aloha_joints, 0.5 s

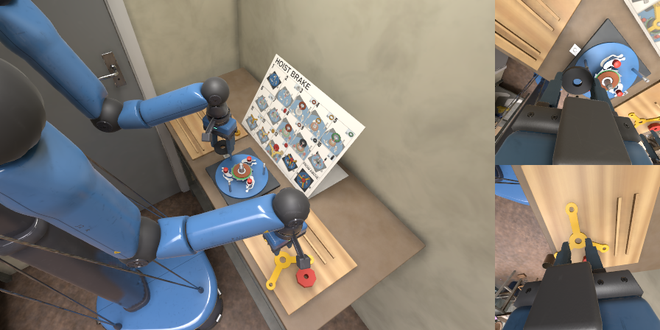R joints 21 0 105 0 -105 -111, 411 -345 80, 0 0 -100, 100 -1 0, 30. L joints -28 8 101 0 -109 58, 432 29 107, 0 1 -100, 50 -87 -1, 55. Torso joints 803. Base. Camera 210 -524 790, 30 52 -80, 86 -51 -1
[-0.491, 0.138, 1.765, -0.004, -1.906, 1.009, 0.59, 0.375, 0.006, 1.835, 0.002, -1.840, -1.932, 0.32, 0.803, 0.000, 0.000, 0.000]

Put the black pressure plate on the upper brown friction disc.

[-0.617, 0.302, 1.531, 0.001, -1.830, 1.138, 0.50, 0.374, 0.005, 1.837, 0.003, -1.841, -1.931, 0.32, 0.803, 0.000, 0.000, 0.000]
